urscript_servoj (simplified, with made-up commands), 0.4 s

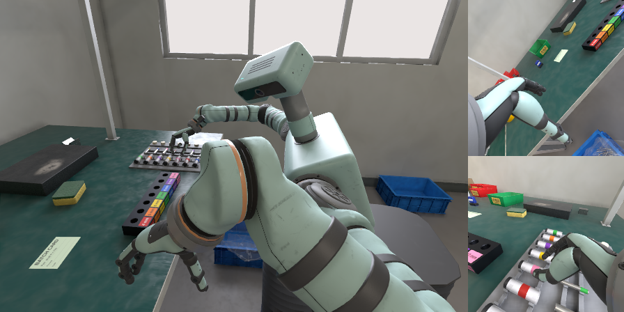R joints 62 83 -30 106 111 -51 56, 624 -226 51, -6 64 -77, 100 9 0, 14, tips 13 21 104, 13 58 105, 5 37 63. L joints -44 74 108 128 139 -103 53, 355 434 194, 0 0 -100, -100 0 0, 81, tips 13 10 103, 18 -89 104, 3 -90 105. Torso joints 47. Base. Camera 224 648 494, 17 -88 -44, -98 -19 1
right: servoj([1.0873, 1.4537, -0.5193, 1.8539, 1.9310, -0.8962, 0.9691])
right: rq_move(211)
right: set_thumb([0.013, 0.021, 0.104])
right: set_index([0.013, 0.058, 0.105])
right: set_middle([0.005, 0.037, 0.063])
left: servoj([-0.7712, 1.2894, 1.8804, 2.2371, 2.4319, -1.7984, 0.9251])
left: rq_move(0)
left: set_thumb([0.013, 0.010, 0.103])
left: set_index([0.018, -0.089, 0.104])
left: set_middle([0.003, -0.090, 0.105])
set_torso([0.047])
set_base([0.000, 0.000, 0.0000])

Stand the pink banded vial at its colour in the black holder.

right: servoj([1.0741, 1.4379, -0.5326, 1.8693, 1.8830, -0.8707, 0.9855])
right: rq_move(210)
right: set_thumb([0.012, 0.021, 0.105])
right: set_index([0.013, 0.059, 0.106])
set_base([0.000, 0.000, -0.0003])
